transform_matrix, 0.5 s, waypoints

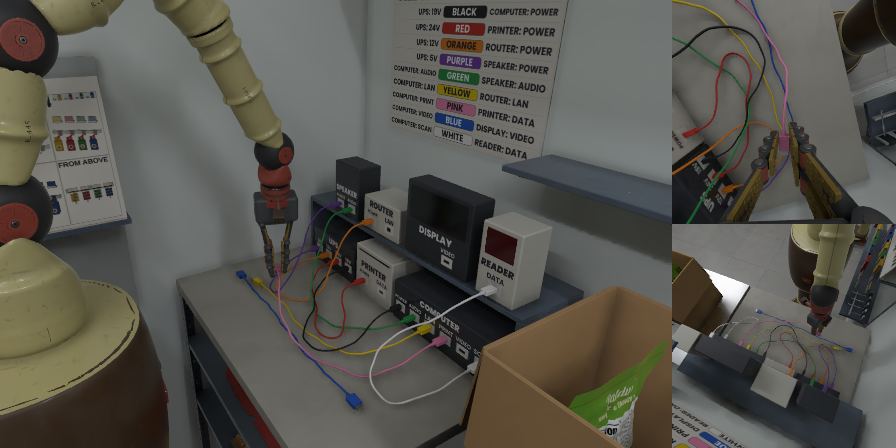R 519 170 120, 2 7 -100, -95 32 1, 16. Base. Camera 85 -756 660, 50 77 -40, 84 -54 0
matrix: -0.322 -0.947 0.017 0.519 -0.944 0.322 0.074 0.170 -0.076 0.008 -0.997 0.120; gripper: 0.016
base: 0.000 0.000 0.000

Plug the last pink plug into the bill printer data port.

matrix: -0.785 -0.617 0.054 0.607 -0.615 0.787 0.050 0.092 -0.073 0.007 -0.997 0.173; gripper: 0.008
